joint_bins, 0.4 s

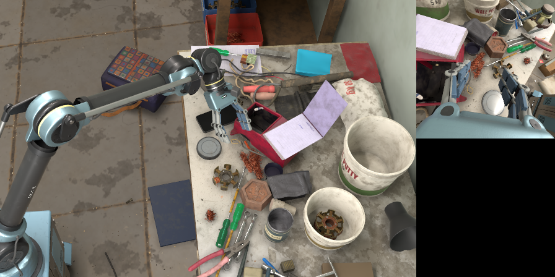R joints -34 33 110 -44 93 -86, 996 294 131, 35 -60 -72, -87 -50 0, 75. Camera 736 -712 1748, 9 52 -85, 99 -10 4

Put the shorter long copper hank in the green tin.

131 132 135 128 126 125 85
